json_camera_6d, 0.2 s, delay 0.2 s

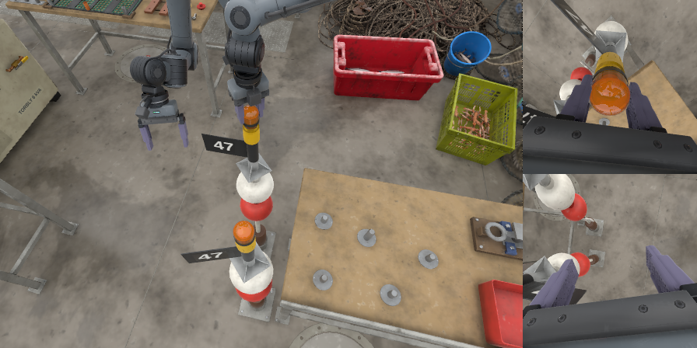R -276 -91 870, 6 83 56, -100 9 -3, 94. L -32 -168 831, 1 52 86, 91 -36 20, 47. Base. Camera 1808, -1 -51 -86
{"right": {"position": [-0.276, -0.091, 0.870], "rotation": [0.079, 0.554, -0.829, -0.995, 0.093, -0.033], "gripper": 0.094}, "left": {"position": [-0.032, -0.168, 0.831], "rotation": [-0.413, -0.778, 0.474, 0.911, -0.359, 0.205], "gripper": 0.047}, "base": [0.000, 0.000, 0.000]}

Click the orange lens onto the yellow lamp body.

{"right": {"position": [-0.276, -0.091, 0.870], "rotation": [0.080, 0.554, -0.829, -0.995, 0.093, -0.034], "gripper": 0.094}, "left": {"position": [-0.031, -0.153, 0.856], "rotation": [-0.413, -0.778, 0.474, 0.911, -0.358, 0.206], "gripper": 0.038}, "base": [0.000, 0.000, 0.000]}
